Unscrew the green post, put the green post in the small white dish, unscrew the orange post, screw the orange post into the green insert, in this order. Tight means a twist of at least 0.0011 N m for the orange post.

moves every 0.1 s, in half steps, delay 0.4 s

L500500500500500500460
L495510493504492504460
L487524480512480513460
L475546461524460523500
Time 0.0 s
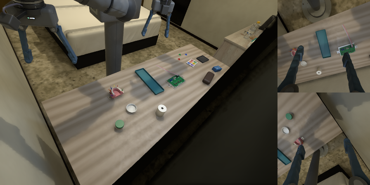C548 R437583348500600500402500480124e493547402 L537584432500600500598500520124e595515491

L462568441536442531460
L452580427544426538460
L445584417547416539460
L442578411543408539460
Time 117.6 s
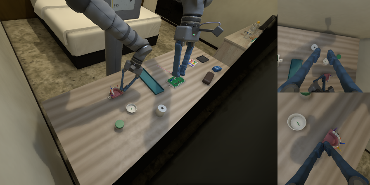C548 R500647379469588464405474518001e458538381 L554582350506591460422479442022e563532458

hold
R503494504500500500510
R503494504500500500506
hold
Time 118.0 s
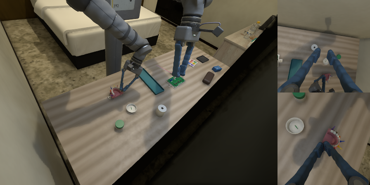C548 R499646379469588464406477524001e458537381 L554582350506591460422479442022e563532458

hold
hold
R500498500
R503500499508478511500
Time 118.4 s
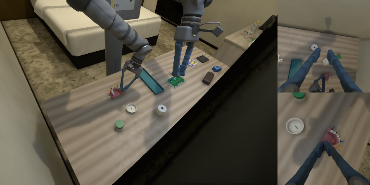C548 R499646379469588464406477525001e458537381 L554582350506591460422479442022e563532458

R504502500522438527500
R506504501536404540500
R507504504541384547500
R505504503545378549500
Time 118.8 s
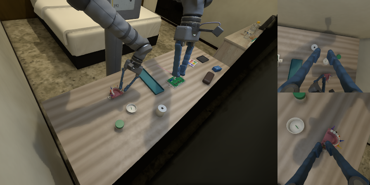C548 R500646380469588464406476524012e458536381 L554582350506591460422479442022e563532458

R504504504544374551500
R504504504544374551500e486536493
R503504508544374551500
R501502507544374551500
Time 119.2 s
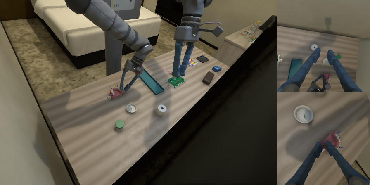C548 R501646380468588464412459477012e458539380 L554582350506591460422479442022e563532458

R499502506544374551500
R497502505544374551500
R497502505544374551500
R496502504544376551500
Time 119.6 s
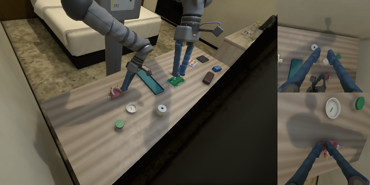C548 R501647381469588464477456413012e455546379 L554582350506591460422479442022e563532458

R495500502542374550500
R495500502542374550500
R496498500544374551500e479532496
R496498500544374551500
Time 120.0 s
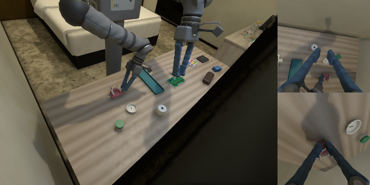C548 R501647382469588465553485417012e452551378 L554582350506591460422479442022e563532458

R496498498544374551500
R496500498542374550500
R497498496542374550500
R497500496542374550496
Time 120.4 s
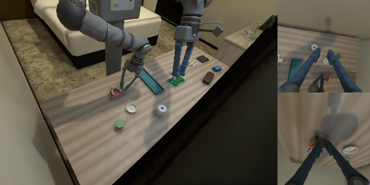C548 R500647382469588464592518466012e450554378 L554582350506591460422479442022e564532458

R499498497542374550500
R501500498544374551500
R501498498544374551500
R501500498544374551500
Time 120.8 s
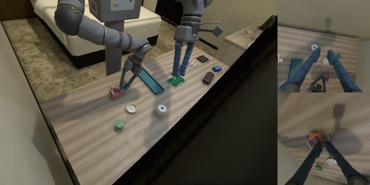C548 R500647382469588464579544542012e447559378 L554582350506591460422479442022e564532458

R501500498542374550500e487536504
R501502498542374550500
R501502498542374550500
R500502500535396542500
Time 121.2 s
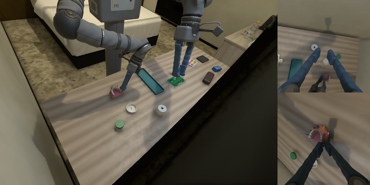C548 R500646381470588465504538592006e444564378 L554582350506591460422479442022e563532458

R500504500522436527500
R498504499510472512500
hold
R500502500500498500494
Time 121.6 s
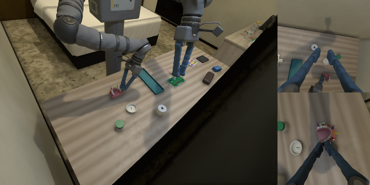C548 R500646381470589465432506573006e442570379 L554582350506591460422479442022e563532458

hold
hold
hold
hold
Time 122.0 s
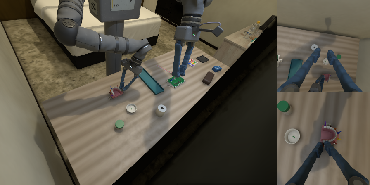C548 R500647381470589465419496559006e442571379 L554582350506591460422479442022e563532458

hold
hold
hold
hold
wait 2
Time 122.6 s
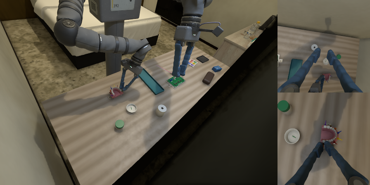C548 R500647381470588464419496559002e442571380 L554582350506591460422479442022e563532458

hold
R500500500486542484500
R500500500472582466500
R500500500462612454500
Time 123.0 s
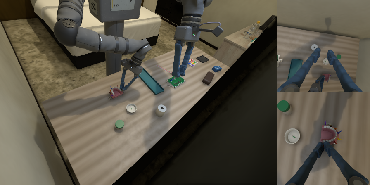C548 R500647381470589465419496559001e442571380 L554582350506591460422479442022e563532458

R500500500460622451500
R500500500458626450500
R498500499458626450500
R498500499456626449500e508476497
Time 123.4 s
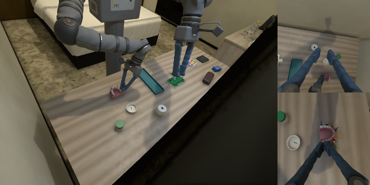C548 R500647381470589464446515583001e443569379 L554582350506591460422479442022e563532458

R498500499458626450500e508478497
R500500500458626450500e510478498
R500500500458626450500
R500500500456626449500
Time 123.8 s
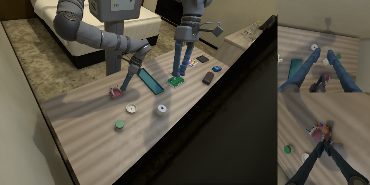C548 R500647381470589465513541591001e444565378 L554582350506591460422479442022e563532458

R499500502456626449500
R499500502458626450500
R499500502458626450500
R500500500458626450500
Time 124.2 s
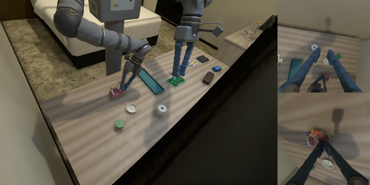C548 R500647381470588465579544543001e446561378 L554582350506591460422479442022e563532458

R500500500458626450500
R500500500458626450500
R500500500457626447500e511478501
R500500500457626447500e510478503
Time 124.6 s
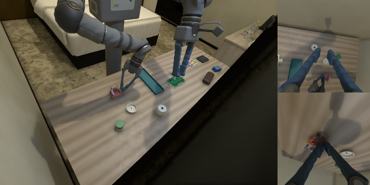C548 R500647381470588464590514459001e448555378 L554582350506591460422479442022e563532458

R500500500458626450500e510478503
R500500500458626450500
R500500500458628450500
R500498500456626449500
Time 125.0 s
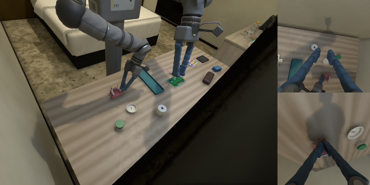C548 R500647381470588464546480413001e450551378 L554582350506591460422479442022e563532458

R500498500459626448500
R500498500459626448500
R502498501459626448500
R502498501456626449500e517478506
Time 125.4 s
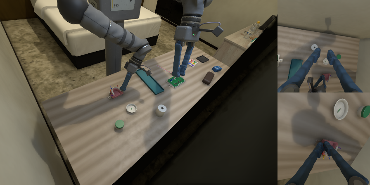C548 R500647381469588464459454421001e453546379 L554582350506591460422479442022e563532458

R500498500459620453500
R500498500470586465500
hold
hold
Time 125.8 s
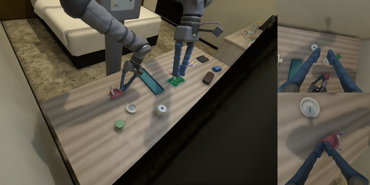C548 R500647381470589465409463484001e456541380 L554582350506591460422479442022e563532458

hold
hold
hold
hold
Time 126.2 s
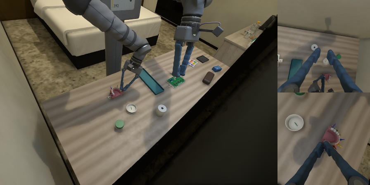C548 R500647381470589465405477523001e457540380 L554582350506591460422479442022e563532458

hold
R500496500
hold
hold
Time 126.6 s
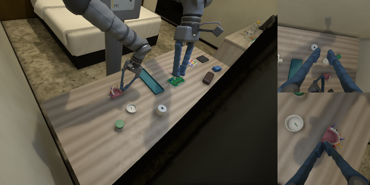C548 R500647381470589465405477524001e457540380 L554582350506591460422479442022e563532458

R502494501
R503492504500500500510
R503490504500500500506
hold
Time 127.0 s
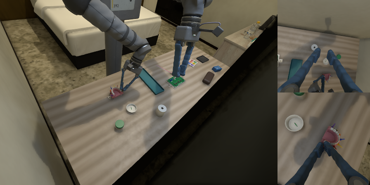C548 R500647381470589465405477524001e457540380 L554582350506591460422479442022e563532458

hold
R500500500503494504500
R500502500513460518500
R500502500526420533500
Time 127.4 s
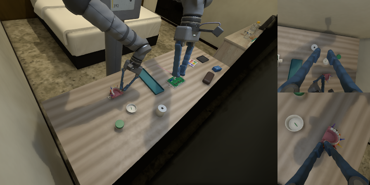C548 R500647381470589465405478524013e457539380 L554582350506591460422479442022e563532458

R500502500536390545500
R498502499540378549500
R500500500542376550500
R498500499544374551500
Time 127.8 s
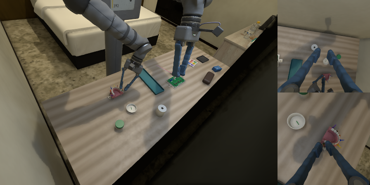C548 R500646381470588465405469503012e456540380 L554582350506591460422479442022e563532458

R500500500544374551500
R500502500544374551500e482532496
R500500500542374550500e482532496
R498500499542374550500e484532496
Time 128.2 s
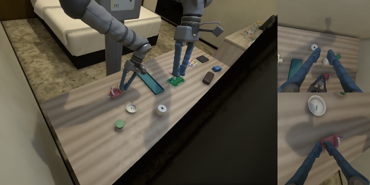C548 R500646381470589464441453434012e454544379 L554582350506591460422479442022e563532458

R500500500542374550500e486528497
R500500500541374552500e487528498
R500500500542374550500
R500500500542374550500
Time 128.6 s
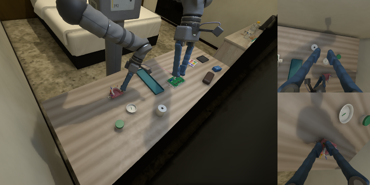C548 R500646381470589465516468406012e451549378 L554582350506591460422479442022e564532458

R500500500542374550500
R500500500542372550500
R500500500542372550500
R498502499542374550500
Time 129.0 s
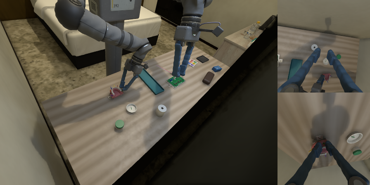C548 R500646381470589465574499433012e449553378 L554582350506591460422479442022e564532458

R500500500542374550500
R500502500542374550496
R501500498542374550500
R500500500542374550500e487534503
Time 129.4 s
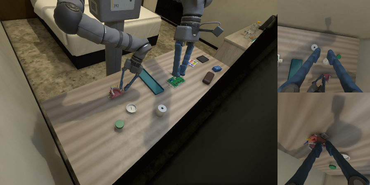C548 R500646381470589465594534505012e447557378 L554582350506591460422479442022e563532458

R500500500542374550500
R500500500542374550500
R500500500542374550500
R500500500542374550500
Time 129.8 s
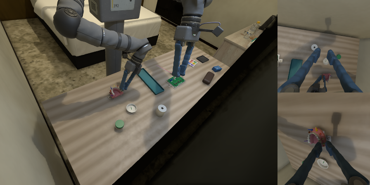C548 R500646381470589465551546572012e445561378 L554582350506591460422479442022e563532458

R500502500541374552500
R500500500540380549500
R498502499530414535500
R496504498515454519500
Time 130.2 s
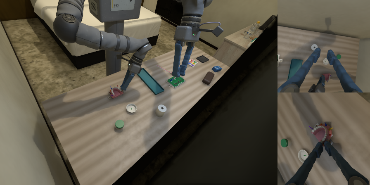C548 R500646381470589465475528593006e443567379 L554582350506591460422479442022e563532458

hold
hold
R501502498
R501502498500500500494
